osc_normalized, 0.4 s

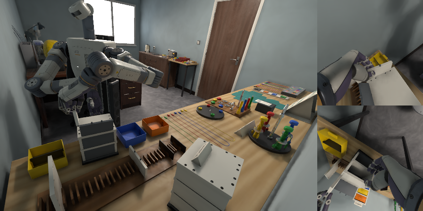R 392 245 920, 72 69 1, 1 0 -100, 27, tips 15 26 124, 21 68 125, 4 68 126, -12 69 122, -28 70 109. L 557 299 1018, -10 -13 -99, -68 73 -3, 6, tips 15 -36 125, 21 -57 126, 4 -56 126, -10 -40 66, -21 -39 59. Base. Camera 956 738 1314, -87 -21 -44, -27 96 8

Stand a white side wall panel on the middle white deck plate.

[0.000, 0.000, 0.000, 0.000, 0.000, 0.000, 0.42, 0.000, 0.000, 0.000, 0.000, 0.000, 0.000, 0.000, 0.000, 0.000, 0.000, 0.000, 0.000, 0.000, 0.000, 0.000, 0.010, 0.003, -0.037, -0.270, 0.200, -0.030, 1.00, 0.000, 0.000, 0.000, 0.000, 0.000, 0.000, 0.000, 0.000, 0.000, 0.000, 0.000, 0.000, 0.000, 0.000, 0.000, 0.000, 0.000, 0.000]
